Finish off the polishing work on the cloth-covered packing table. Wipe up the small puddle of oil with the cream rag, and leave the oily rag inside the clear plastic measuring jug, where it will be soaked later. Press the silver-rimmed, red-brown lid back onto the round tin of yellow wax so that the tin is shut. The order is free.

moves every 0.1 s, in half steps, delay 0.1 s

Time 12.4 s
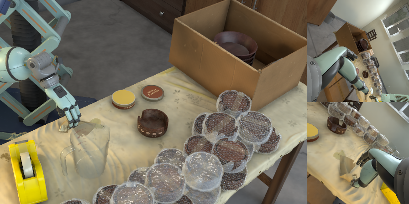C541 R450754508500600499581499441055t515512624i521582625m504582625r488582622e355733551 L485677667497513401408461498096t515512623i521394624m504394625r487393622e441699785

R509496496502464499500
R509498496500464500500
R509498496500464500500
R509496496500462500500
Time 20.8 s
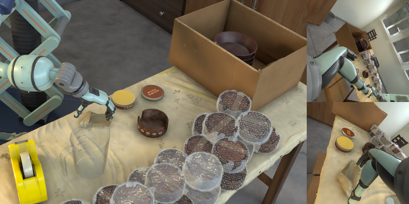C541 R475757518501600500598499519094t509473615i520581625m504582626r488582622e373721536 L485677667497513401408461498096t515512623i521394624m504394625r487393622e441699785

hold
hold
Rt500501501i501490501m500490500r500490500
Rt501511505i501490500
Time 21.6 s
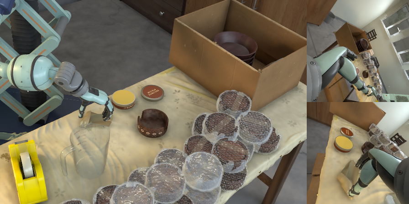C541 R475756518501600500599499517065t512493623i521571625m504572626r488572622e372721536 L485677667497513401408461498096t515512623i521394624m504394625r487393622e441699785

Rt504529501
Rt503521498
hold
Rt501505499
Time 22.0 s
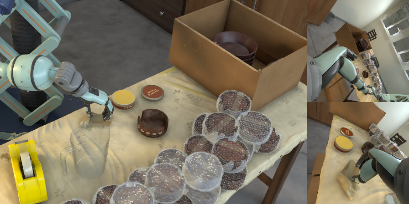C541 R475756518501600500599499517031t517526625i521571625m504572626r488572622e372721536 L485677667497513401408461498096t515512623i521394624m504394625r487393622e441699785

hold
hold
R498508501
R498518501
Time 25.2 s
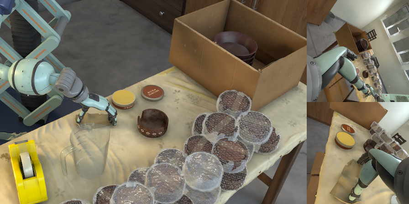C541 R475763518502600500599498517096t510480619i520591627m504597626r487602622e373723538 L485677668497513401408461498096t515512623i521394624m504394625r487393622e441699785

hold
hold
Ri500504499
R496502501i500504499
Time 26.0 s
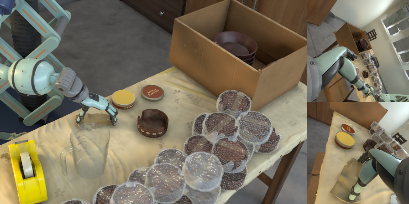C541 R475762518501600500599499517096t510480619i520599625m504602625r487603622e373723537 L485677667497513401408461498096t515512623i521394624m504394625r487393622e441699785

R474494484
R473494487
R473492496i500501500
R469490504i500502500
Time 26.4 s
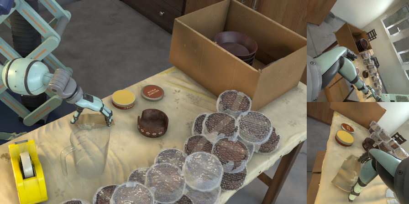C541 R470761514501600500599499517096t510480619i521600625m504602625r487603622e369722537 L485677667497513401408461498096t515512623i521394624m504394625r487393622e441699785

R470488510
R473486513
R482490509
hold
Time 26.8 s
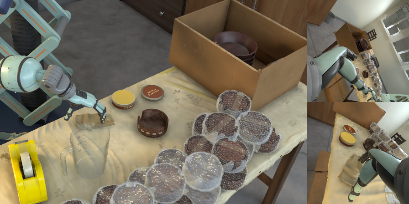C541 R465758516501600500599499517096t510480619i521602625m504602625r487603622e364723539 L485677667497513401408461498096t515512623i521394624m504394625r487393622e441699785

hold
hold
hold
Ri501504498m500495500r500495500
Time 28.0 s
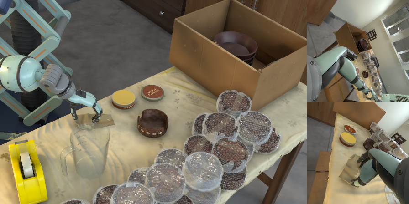C541 R464758517501600500599499517053t516515625i522591627m504575625r487576622e364722539 L485677667497513401408461498096t515512623i521394624m504394625r487393622e441699785

Ri500492500
Ri500493500
Ri500494499
R498500501i499495499
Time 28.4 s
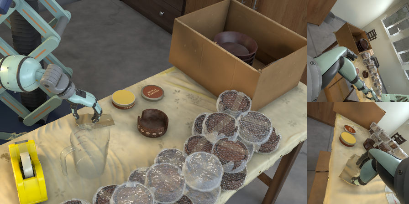C541 R464758517501600500599499517045t517519625i522582627m504575625r487576622e364722539 L485677667497513401408461498096t515512623i521394624m504394625r487393622e441699785

R497508499i499496499
R497518497i500497499
R497524497
R499522498
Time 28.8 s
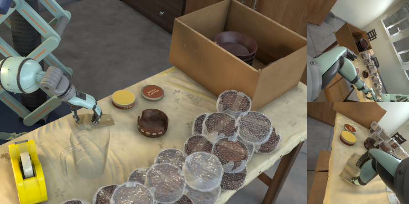C541 R464761516501600500599499517042t517519625i521576626m504575625r487576622e364723539 L485677667497513401408461498096t515512623i521394624m504394625r487393622e441699785

R505512496
R510502494
R513504490
R515502490
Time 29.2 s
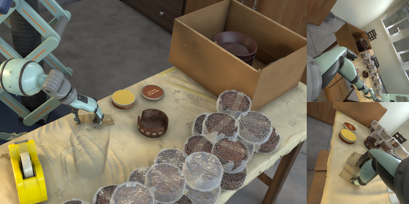C541 R466763515501600500599499517042t517518625i521574625m504575625r487576622e365723539 L485677668497512401408461498096t515512623i521394624m504394625r487393622e441699785

R514502492500502500500
R514504497
R513502501500502500500
R512502504500504500500t499502500
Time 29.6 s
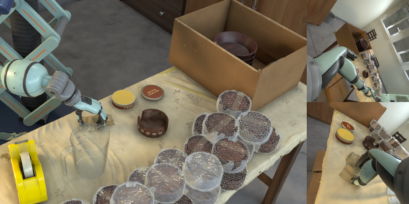C541 R470763514500600500599500516042t517517625i521573625m504575625r487576622e369723538 L485677668497513401408461498096t515512623i521394624m504394625r487393622e441699785

R510504504
R510502504499504498500
R511502506
R511504506500504500500
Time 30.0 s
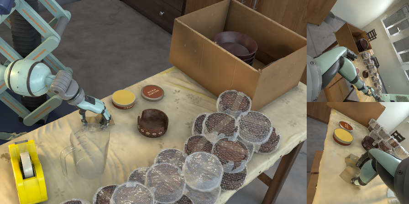C541 R473763514501600500599499514042t516517625i521574625m504575625r487576622e371723537 L485677668497513401408461498096t515512623i521394624m504394625r487393622e441699785

R510504503500506500500
R509504501502506499500
R509504501502504499500
R508504499500504500500
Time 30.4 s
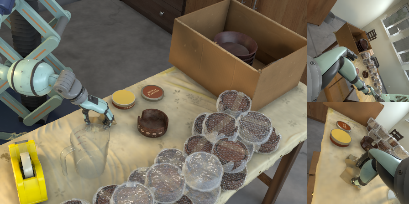C541 R475763515500600500599500510043t516517625i521573625m504575625r487576622e373723537 L485677668497513401408461498096t515512623i521394624m504394625r487393622e441699785

R509504496499506498500
R509502494499506498500
R509504494500506500500
R507504495
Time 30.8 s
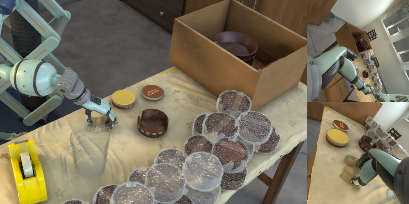C541 R478763514501600500600499507043t516517625i521574625m504575625r487576622e375723537 L485677668497513401408461498096t515512623i521394624m504394625r487393622e441699785

R503504497
R499504498499502498500
hold
hold
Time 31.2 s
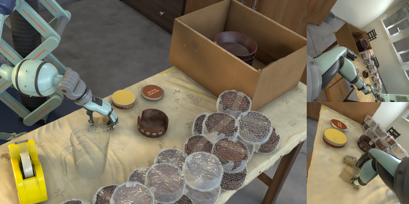C541 R479763513501600500600499505043t517517625i521574625m504575625r487576622e376723537 L485677668497513401408461498096t515512623i521394624m504394625r487393622e441699785

hold
R494504496
R490504491
R488504486
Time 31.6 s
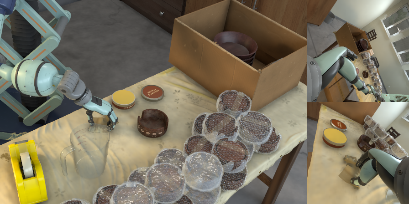C541 R479763513501600500600499505042t518518625i521575626m504575625r487576622e376723537 L485677668497512401408461498096t515512623i521394624m504394625r487393622e441699785

R487504484
R489504483
R490504485
R491502484
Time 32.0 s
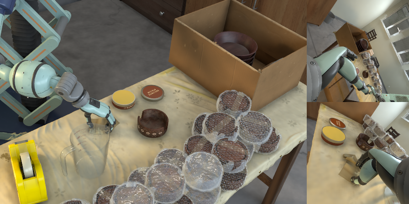C541 R477763510501600500600499505040t518521624i522575626m504575625r487576622e375723537 L485677668497512401408461498096t515512623i521394624m504394625r487393622e441699785

R492504486
R492504486
R494504485
R496504484
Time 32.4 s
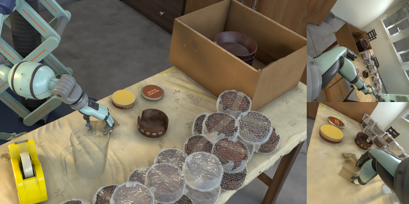C541 R476763507501600500600499505040t518521624i522575626m504575625r487576622e376722536 L485677668497512401408461498096t515512623i521394624m504394625r487393622e441699785

R496504484
R494504485
R495504487
R495504487
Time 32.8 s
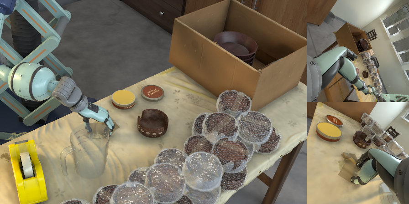C541 R477763504501600500600499505040t518520625i522575626m504575625r487576622e377721536 L485677668497513401408461498096t515512623i521394624m504394625r487393622e441699785

R495504487
R496504491
hold
hold
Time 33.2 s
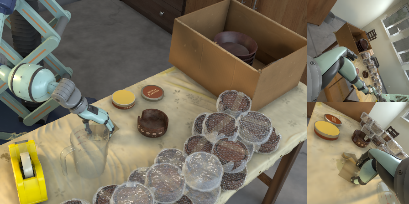C541 R477763502501600500600499505040t518520625i522575626m504575625r487576622e378721535 L485677668497513401408461498096t515512623i521394624m504394625r487393622e441699785

hold
R496490500500508500500
R496480500500516500500
R494476500500524500500
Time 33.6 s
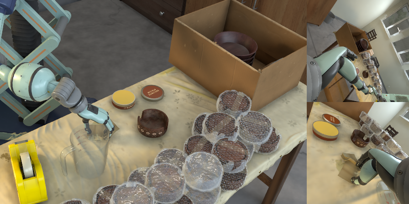C541 R477761502501600500600499501041t517520625i521575626m504575625r487576622e377720535 L485677667497513401408461498096t515512623i521394624m504394625r487393622e441699785

R494482502500532500500
R493490503500536500500
R495494504500536500500
R495496504500538500500
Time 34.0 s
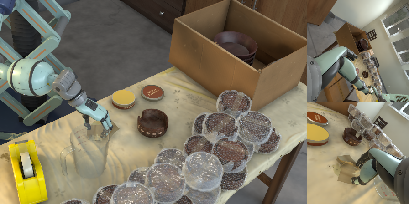C541 R476759502500600500597500477041t516520625i521575626m504575625r487576622e375721536 L485677667497513401408461498096t515512623i521394624m504394625r487393622e441699785

R494498502499538498500
R493498503499538498500
R493498505500538500500
R495498504500538500500
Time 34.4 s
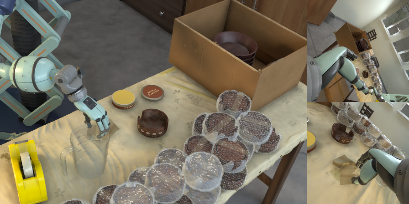C541 R475758502501600499587499451041t516520625i521575626m504575625r487576622e374725539 L485677667497513401408461498096t515512623i521394624m504394625r487393622e441699785

R494500502500538500500
R494498502500536500500
R495498504500536500500
R495498504500538500500
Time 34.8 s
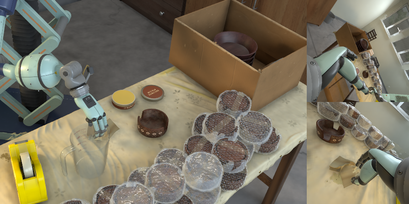C541 R474758503500600500570500429041t516520625i521575626m504575625r487576622e376729542 L485677667497513401408461497096t515512623i521394624m504394625r487393622e441699785

R494500502500538500500
R494498502500536500500
R493498503500536500500
R493498505500538500500
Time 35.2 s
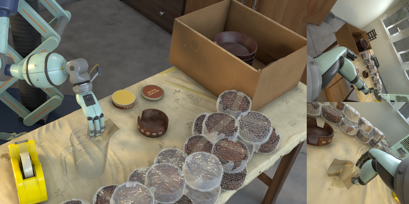C541 R474758503500600500548500412041t516520625i521575626m504575625r487576622e381732545 L485677667497513401408461497096t515512623i521394624m504394625r487393622e441699785

R494500502500538500500
R494500502500538500500e549504510
R494500502500538500500
R494500502500534500500
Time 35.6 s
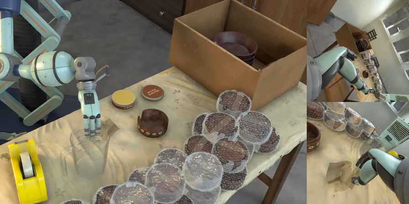C541 R473758504501600500521500402041t516520625i521575626m504575625r487576622e387734547 L485677667497513401408461497096t515512623i521394624m504394625r487393622e441699785

R494504502500530500500
R494508502498522501500
R496514501501512502500
R496520501501506502500
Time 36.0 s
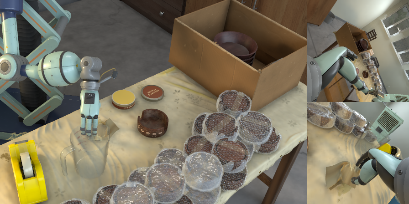C541 R473760504500600500501500400041t516520625i521575626m504575625r487576622e392736550 L485677667497513401408461498096t515512623i521394624m504394625r487393622e441699785

R498520501
R496514501
hold
hold
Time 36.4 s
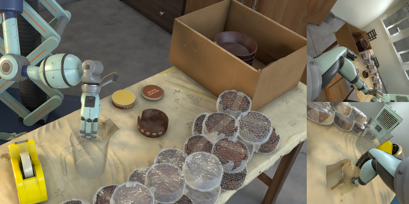C541 R472763504500600500499500400041t517520625i521575626m504575625r487576622e393737551 L485677668497513401408461498096t515512623i521394624m504394625r487393622e441699785

hold
R498502501497498499500
R496502501496498500500
R494502507496500500500
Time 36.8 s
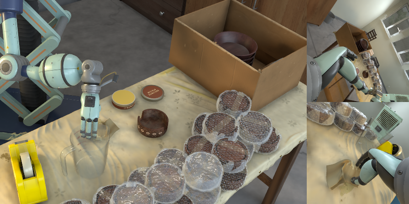C541 R473763504500600499500499400041t516520625i521575626m504575625r487576622e393737551 L485677668497513401408461498096t515512623i521394624m504394625r487393622e441699785

R492502512
R491504514
R490504517
R490502517t498496500
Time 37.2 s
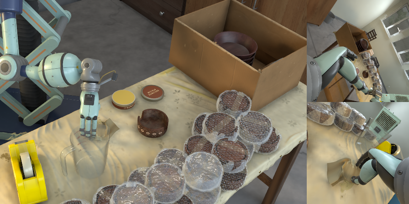C541 R472763506500600497499497400038t517523624i521575626m504575625r487576622e391738552 L485677667497513401408461498096t515512623i521394624m504394625r487393622e441699785

R490502519t497493501
R491502516t498495501
R491502516t499497501
R491504516t499497500
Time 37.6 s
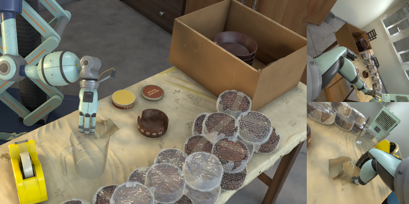C541 R470763510500600497499497400039t516521625i521575626m504575625r487576622e390739553 L485677667497513401408461498096t515512623i521394624m504394625r487393622e441699785

R494504517t499495500
R496504517t498492500
R495502515t497488500
R495502515t497487500
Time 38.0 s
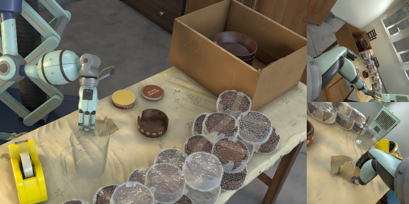C541 R470763513500600497499497400040t516521624i521575626m504575625r487576622e389740554 L485677667497513401408461498096t515512623i521394624m504394625r487393622e441699785

R495502515t498492501
R497502514t500500501
R497502514t501506501e515500500
R498504516t502509500
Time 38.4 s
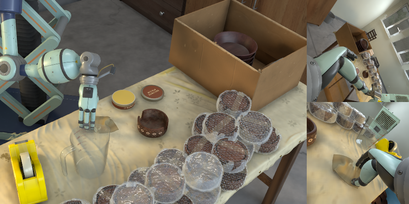C541 R470763515500600497499497400043t514517625i521575626m504575625r487576622e389741555 L485677667497513401408461498096t515512623i521394624m504394625r487393622e441699785

R497504514t502508500
R497504514t502505500
R499502513t502499500
R499502513t501491500
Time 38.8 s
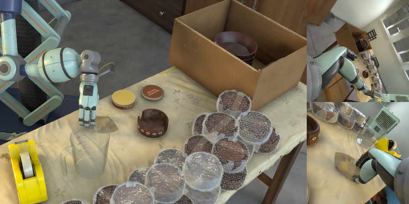C541 R470763518500600497499497400033t515528624i521575626m504575625r487576622e389741555 L485677668497513401408461498096t515512623i521394624m504394625r487393622e441699785

R501502513t500484500
R501502513t500490501
R503502512t499490501
R504502509t499492501
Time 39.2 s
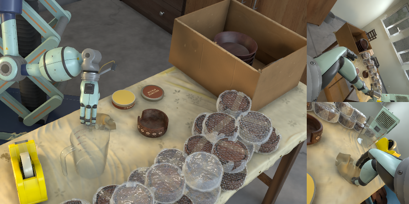C541 R470763521500600497499497400041t516520624i521575626m504575625r487576622e389742556 L485677667497513401408461498096t515512623i521394624m504394625r487393622e441699785

R505502507
R505502507
R504504505t501496501
R506504504t502499501
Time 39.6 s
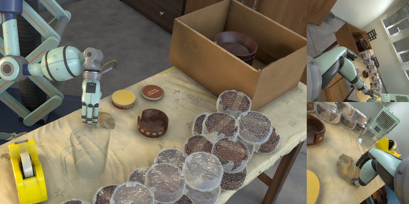C541 R472763522500600497500497400044t514517625i521575626m504575625r487576622e391742557 L485677667497513401408461498096t515512623i521394624m504394625r487393622e441700785

R506504504t503502501
R506504504t504505500
R508504503t506507499
R508504503t507508498
